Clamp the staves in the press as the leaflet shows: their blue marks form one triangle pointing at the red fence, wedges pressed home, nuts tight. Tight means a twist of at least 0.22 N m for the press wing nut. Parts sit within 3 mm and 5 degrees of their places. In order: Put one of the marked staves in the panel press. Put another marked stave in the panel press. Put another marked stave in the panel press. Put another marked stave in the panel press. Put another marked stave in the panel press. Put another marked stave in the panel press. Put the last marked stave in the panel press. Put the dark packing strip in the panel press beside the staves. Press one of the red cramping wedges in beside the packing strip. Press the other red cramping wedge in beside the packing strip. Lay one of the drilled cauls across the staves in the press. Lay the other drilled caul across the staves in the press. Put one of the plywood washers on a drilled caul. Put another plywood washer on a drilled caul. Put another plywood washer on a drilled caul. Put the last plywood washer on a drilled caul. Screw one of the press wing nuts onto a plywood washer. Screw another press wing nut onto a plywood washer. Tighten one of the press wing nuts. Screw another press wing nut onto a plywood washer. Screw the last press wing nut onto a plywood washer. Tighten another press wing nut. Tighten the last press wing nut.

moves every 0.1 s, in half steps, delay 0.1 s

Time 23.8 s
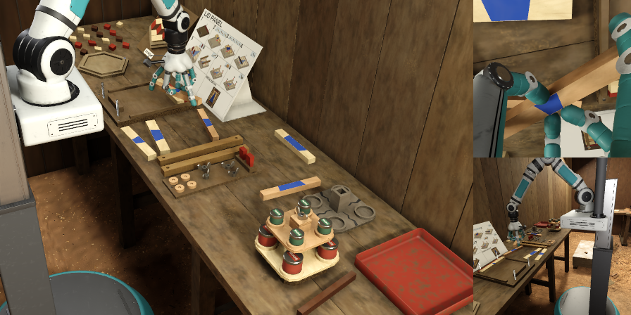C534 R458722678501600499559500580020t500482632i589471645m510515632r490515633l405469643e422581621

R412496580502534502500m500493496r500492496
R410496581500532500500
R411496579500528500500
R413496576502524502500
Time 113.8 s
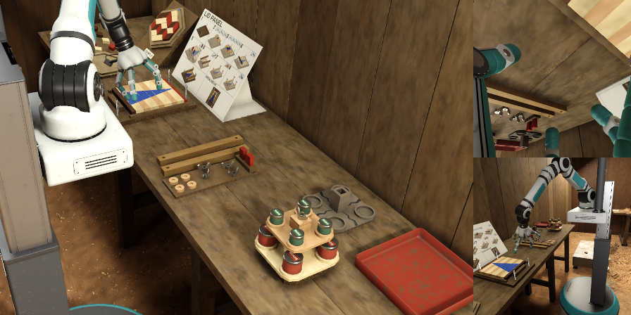C534 R435719671538592488590466526098t500438647i613463629m532544647r468544646l387463629e412593603

R562504451502494508500t500508500m493490500r507490500
R562504451504494509500t500509500m493490500r507490500
R564506451504494509500t500510500m493490500r507490500
R564506451502494508500t500511500m493490500r507490500
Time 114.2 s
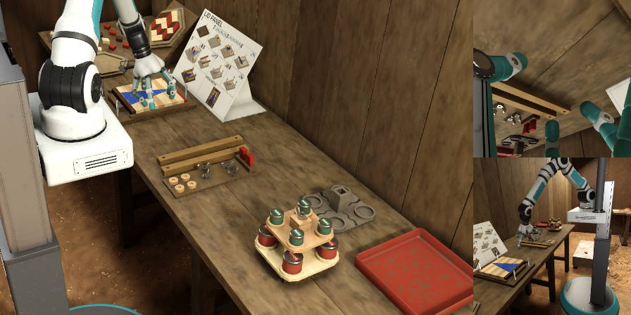C534 R449720661532594491591472530072t500448647i613463629m524533647r476533647l387463629e421587597

R562506451502494508500t500511500m493490500r507490500
R562506451502494510500t500511500m493491500r507491500
R564506451502492510500t500511500m497495500r503496500
R563506449502492510500t500511500m497496500r503496500
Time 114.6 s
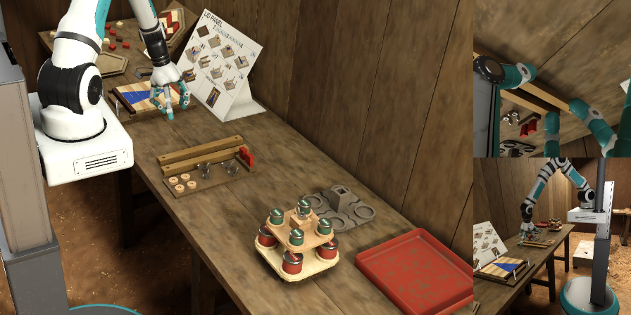C534 R462722651526596494591477534045t500462647i613463629m516522647r484522647l387463629e429583592

R561506449502494510500t500512500
R562506451504494509500t500501499m498497499r502497499
R562506451502494508500t500505497i497501503m496495497r504494497l502501502
R564506451502494508500t500503500i499500500m500500499r500500499l500501500
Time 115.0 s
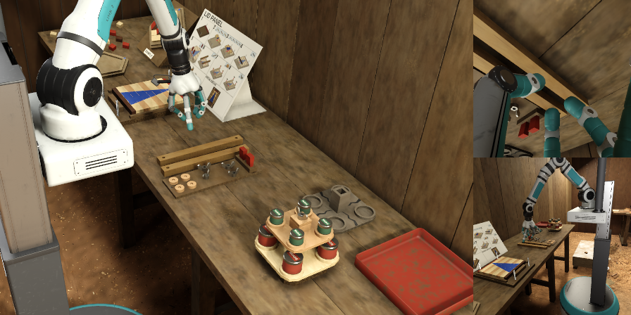C534 R476724641519598497591484539031t500474647i613463629m513518647r487518647l387463629e439581587

R562508451502492510500t500503501r499501501l499500500
R562508451502492510500t500502501
R564506451502494508500t500501499m499499500r501499500l500500501
R564506451500494508500t500506497i501500499m496495498r504495497l505502505
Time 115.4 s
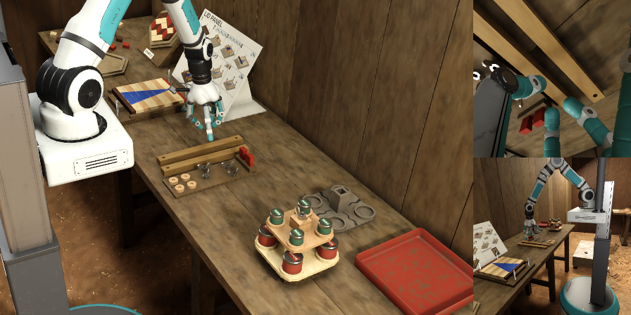C534 R489726631512599499589490543028t500476646i609465633m513517646r487517647l387463629e448581582

R562506451500494508500t500501500i504499496m500501500r500500499l501500501
R562506451501494506500t500503499i504499497m499499499r501498499l501500500
R564506451501496506500t500498502i502499498m502503502r497503502l498499498
R562506451499496506500i504499496l498499498
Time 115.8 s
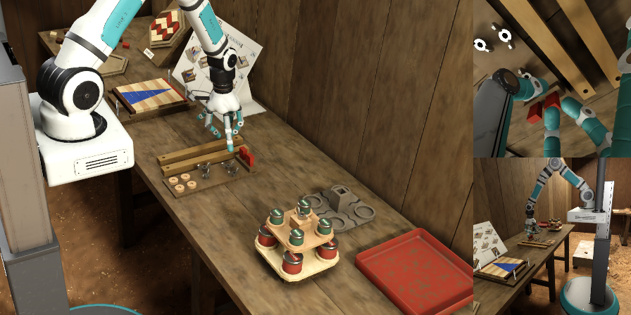C534 R503728621506600500588495547023t500480645i608465633m511516645r489515645l389464631e457583577

R562506453499496506500i503499497
R555506457501496504500m501501500
R548506462500498502500r500501500
R535504469500498502500
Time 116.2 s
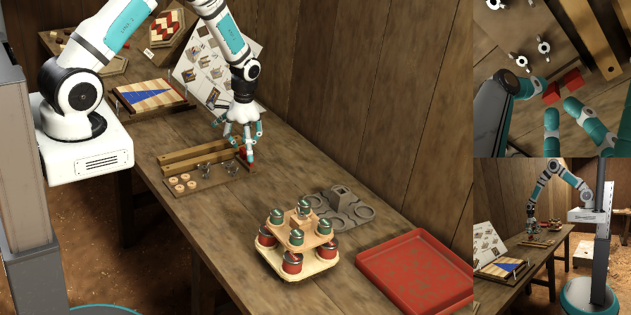C534 R516730611501600500587499550027t500478646i612464630m512518647r487517647l387463629e466587572

R524502477
R514498487
R505498495
hold
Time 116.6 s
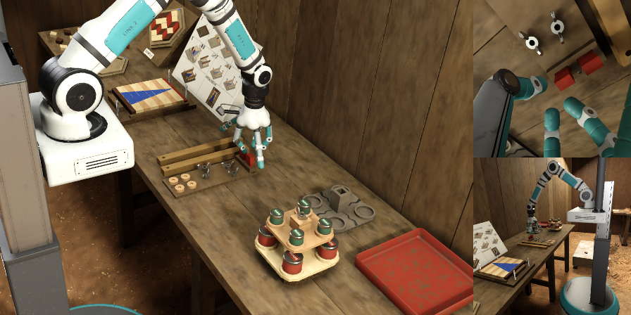C534 R522731607500600500586500551028t500478647i612464629m513518646r487518647l387463629e469588570

hold
R500512508
R500528518
R500538520
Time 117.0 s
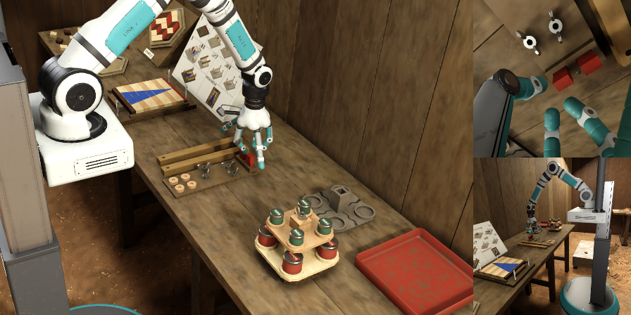C534 R522733608500600500586500551028t500478647i612464629m513518646r487518647l387463629e470589570

R501540516
R502534508
R498526500
R500512498
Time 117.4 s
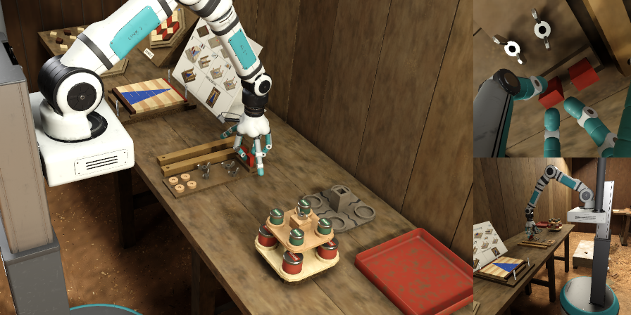C534 R523741611500600500586500551028t500478647i612464629m513518646r487518647l387463629e473596575

R500502498
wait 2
Rt500502500m499499500r501499500
Rt500505500m497496500r503496500
hold
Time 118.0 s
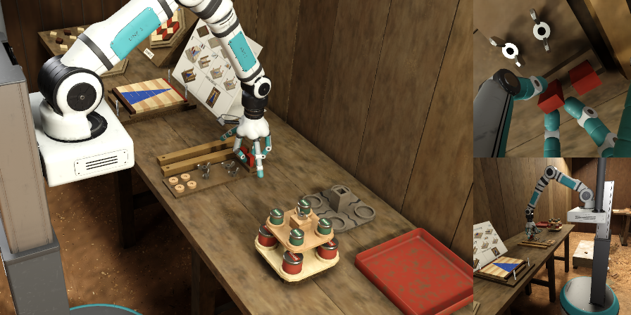C534 R523742611500600500586500551028t500478647i612464629m513518646r487518647l387463629e473597575

Rt500505500m497496500r503496500
Rt500505500m497496500r503496500
Rt500505500m497496500r503496500
Rt500501500m497496500r503495500
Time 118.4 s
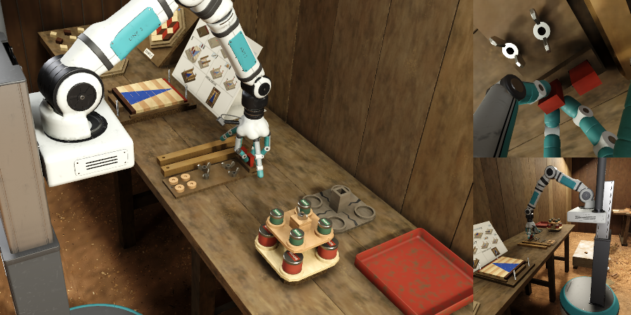C534 R523742611500600500586500551017t500484647i612464629m510514647r490514647l387463629e473597575

Rt500503498m499497498r502497498
Rt500509494i496501503m496494495r504494495l503501502
Rt500514491i494502505m495492493r505491493l506502505
R500494498t500514492i494502505m495491494r505491494l506502505
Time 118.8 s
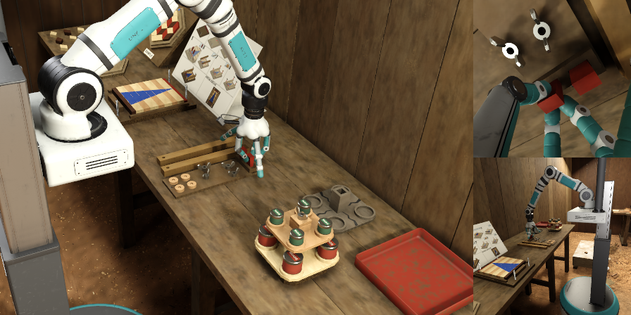C534 R523742611500600500586500551013t500485647i612464630m508512646r492512647l388463630e473597575

R500474498t500512493i494502505l506502505
R500448498i494502505l506502505
R498416498i494502504l506502505
R492396502500498500500i494502504l506502504
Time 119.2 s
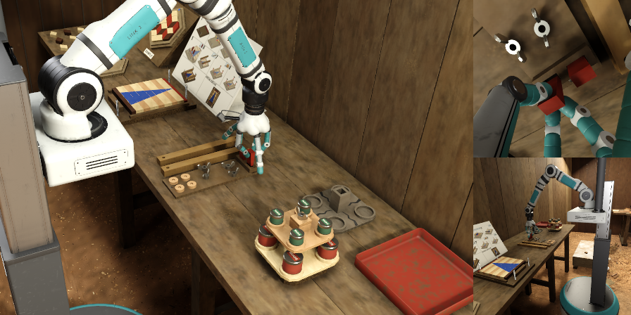C534 R523737612501600500586499551011t500486646i604466636m508512646r493512646l395466636e471594574

R471400520500492500500i494502504r504490494l506502504
R445422539498484500500i493502504m496491495l506502504
R424458558498472500500i493502504l507502504
R415490566500458500500i493502504l505502503
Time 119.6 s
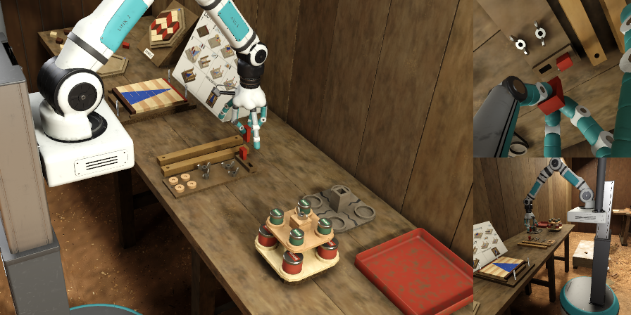C534 R517717616501600500583499556011t500486646i597469641m508512646r493511646l402468641e461582570

R413506566500448502500
R417506563500444502500i496501502l503501501
R418504561500442500500
R420504561502440500500
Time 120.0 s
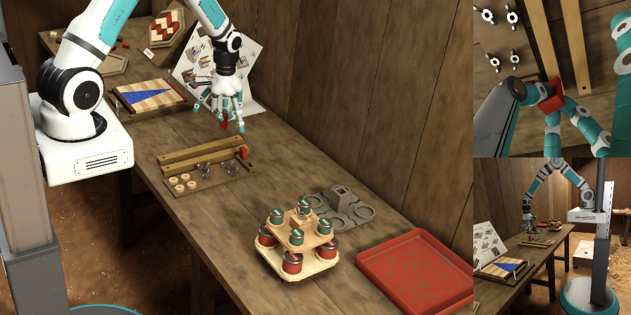C534 R499717631501600500558500582011t500486646i590471645m508512646r493511646l407470644e452580577

R422504558502436502500t500512493m497491495l502501501
R424504558500434502500
R424504558500434500500
R423504556500432500500
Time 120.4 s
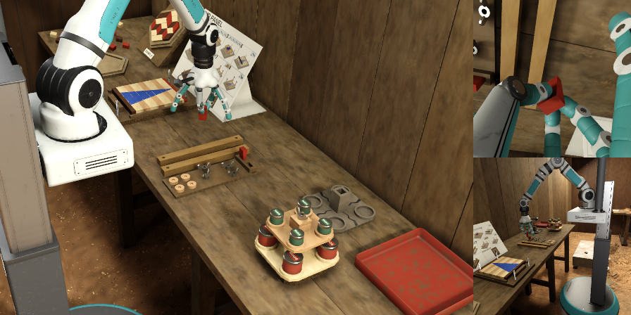C534 R482718644501600500514500599011t500486646i589471645m508511646r493511646l410471645e445581583

R425504555500432502500
R427502555500432502500
R427504555500430500500
R427504555502430500500m497490495r503490494
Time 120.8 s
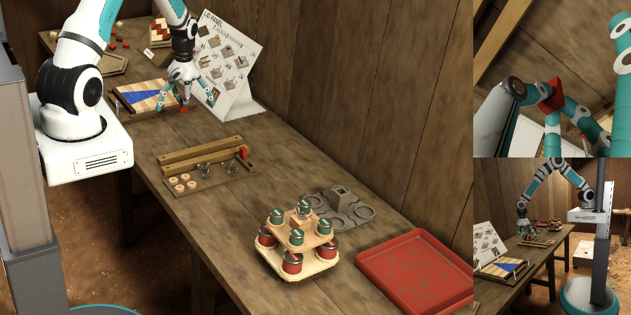C534 R465719657500600500464500593011t500486646i589471645m508511646r493511646l411471645e438584590

R427504555502430502500
R427502555500432502500
R425502555500432500500
R423504556500432500500
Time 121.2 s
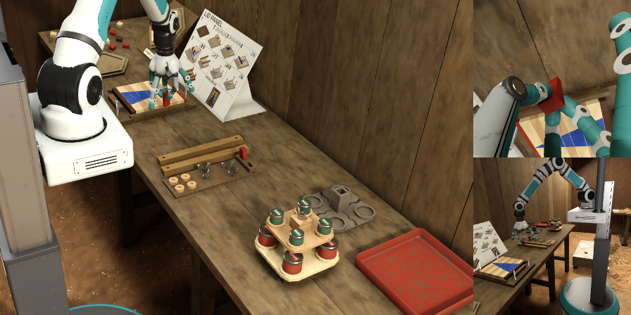C534 R450720669500600500422500563011t500486646i589471645m508511646r493511646l411471645e431588596

R423504556500434500500
R424504558502434502500
R422504558502436502500m498490495r502490495
R422504560502438500500
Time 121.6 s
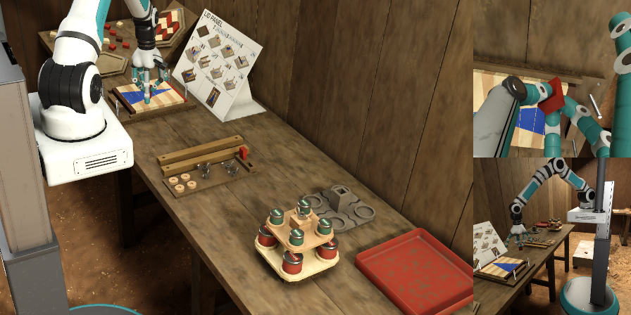C534 R433722682500600500401500517011t500486646i589471645m508511646r492511646l411471645e423595603

R418504561500440500500
R417504563500444500500
R418504561502450500500
R424504558502458502500
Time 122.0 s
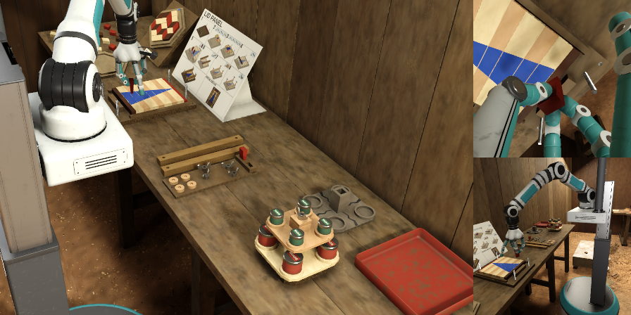C534 R416723696501600499404500472011t500486646i589471645m508511646r492511646l411471645e414605610

R437502545500470502500
R457500531500480500500
R478498514
hold
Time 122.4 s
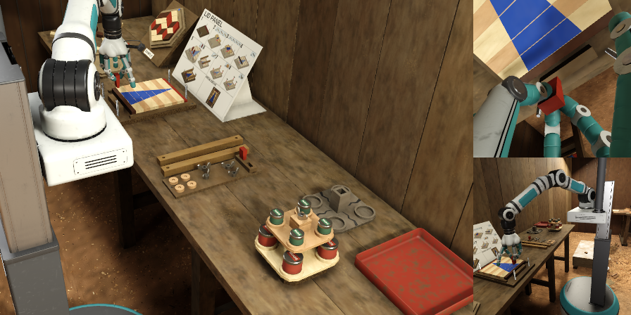C534 R402724707501600499414500450011t500486646i589471645m508511646r492511646l411471645e408616615

R499498496502500502500
hold
hold
R500514498502502498500
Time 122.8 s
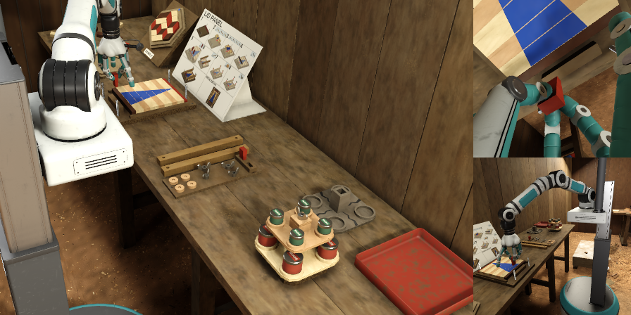C534 R401724707500600500414500449011t500486646i589471645m508511646r492511646l411471645e408617615

R500532498501502496500t500513493r501489495
R500544498501500496500
R499542496501500496500
R499534496
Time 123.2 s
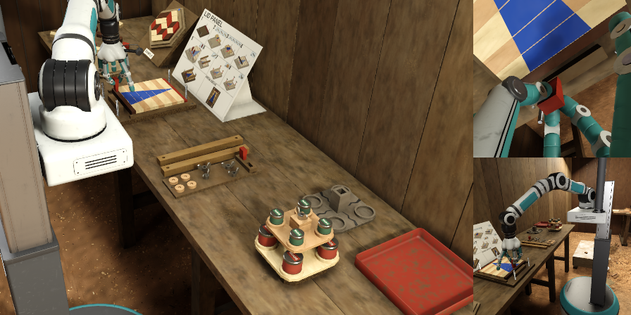C534 R402730707502600501414502449011t500486646i589471645m508511645r492511646l411471645e407620616

R499522496
R500510498
Rm499491496r502490495
hold
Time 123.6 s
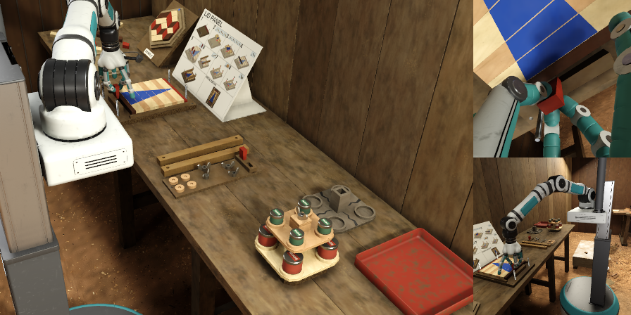C534 R402736707503600501414503450011t500486646i589471645m508511645r492511646l411471645e407624617

hold
R499502496t500521486i502500499m495485491r506485491l498499499
R499506496t500529477m490479484r511478484
R499510496t500530477i501500499m490478484l499499499
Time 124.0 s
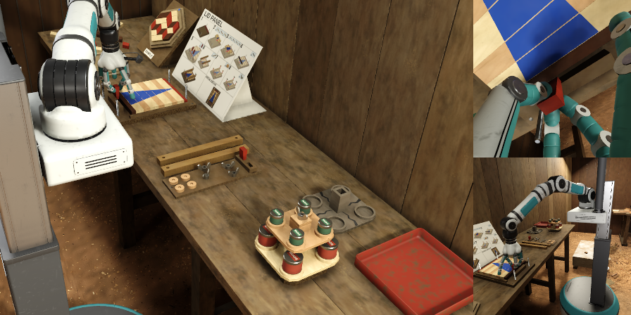C534 R401737707503600501414503450011t500486646i590471645m508511645r492510645l410471645e407624617

R500510498l501500500
R500510498i499500500
R500508498r510478484
R500508498
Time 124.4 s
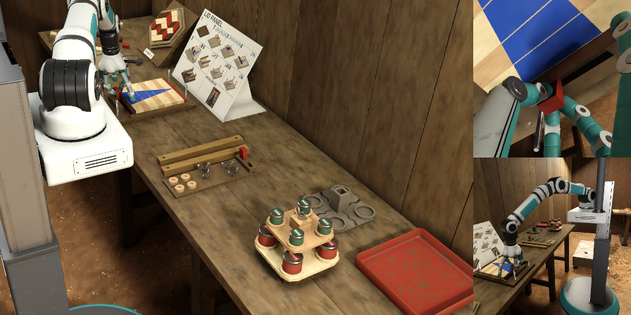C534 R401740707503600501414503450010t500487646i590471644m507510645r493510645l411471645e406627617

R499510496
R499512496
R501516496
R501516496
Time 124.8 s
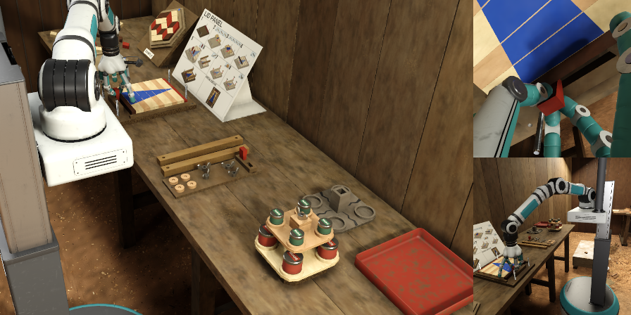C534 R401740708503600501414504450009t500487645i589471645m507510645r493510645l411471645e406628618

hold
Rt500528479m486480483r514480483
hold
Rt500522485m489484488r511484488
R499508496t500507496m497494497r503494497
R499502496t500499500m501500500r499500500
R499498496t500499500
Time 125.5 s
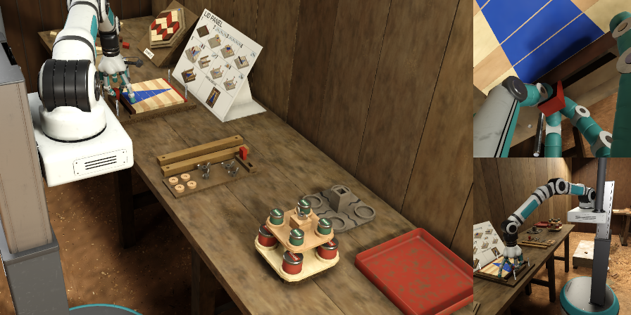C534 R401741707503600501414504450010t500487645i589471645m507511645r494511645l411471645e406628618

R501496496m501500500r499500500
Rt500500499m501500500r499500500
Rt500498500i502500499m502502500r497502500l498500499
Rt500496500m503503500r496504500
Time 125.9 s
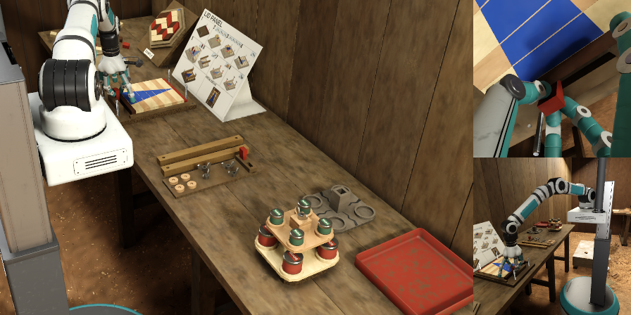C534 R401740707503600501414503450014t500484646i590471645m508513645r493513646l411471645e406627618

Rt500496500m503503500
Ri506498497l494498497
Ri511496494m502502501l489496494
R500494498t500499501i516494490r499501501l487496492
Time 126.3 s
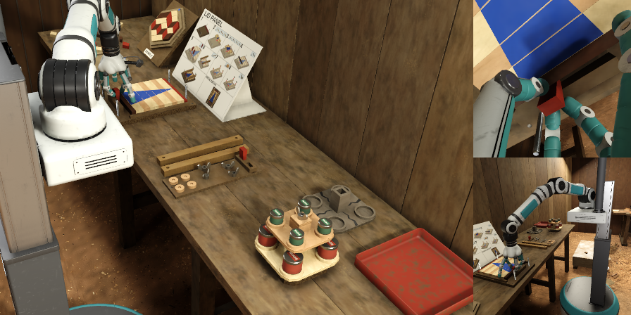C534 R402740707503600501414503450022t500480646i592471643m511515645r489516645l408470643e407627618

R499472496t500499501i514495490r499501501l488496492
R503446493i510497492m501501501l490496492
R520424480500504500500i506498495l492497494
R545420461500512500500i504499497r499500500l494498495
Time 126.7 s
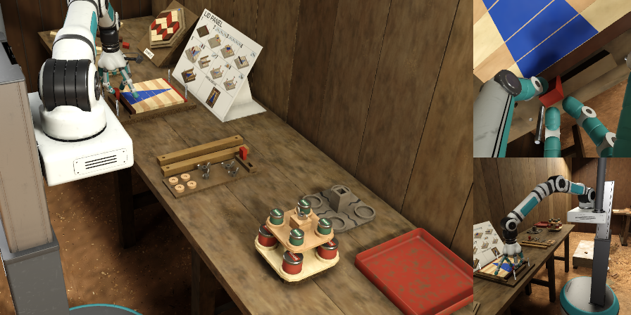C534 R402733707503600501414503450025t500479647i609465632m512517646r488517646l392465633e408618615

R570446441500528500500
R586482430498544500500i501500499
R590502427498554500500l498500498
R586504428500560502500
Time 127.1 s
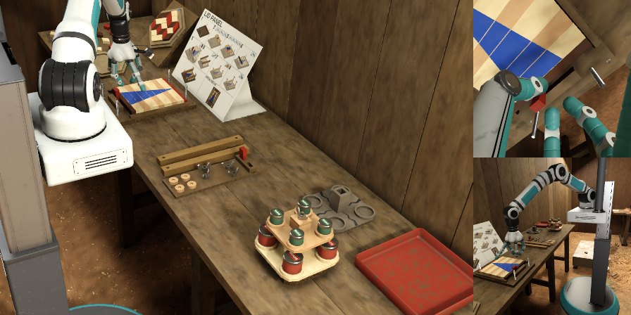C534 R415724696503600500406503467026t500479647i613464629m512517647r488517646l389464631e413605610

R584504430500564502500i503499497l497499497
R582502431498568500500
R579502434498570500500
R577502436500572500500i502499498
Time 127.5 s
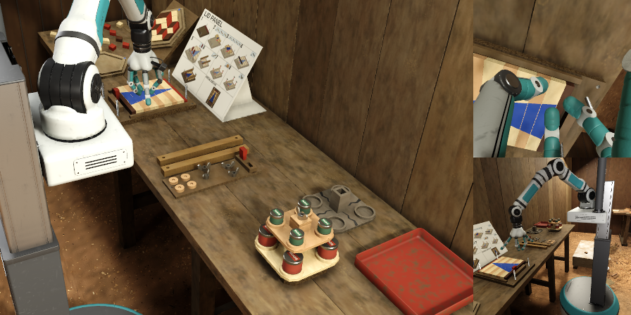C534 R434725681502600499401502515026t500479647i611464631m512517647r487517646l389464631e423596604

R575502436500572500500
R575502436500574500500
R576502438500574500500
R576504438500574500500
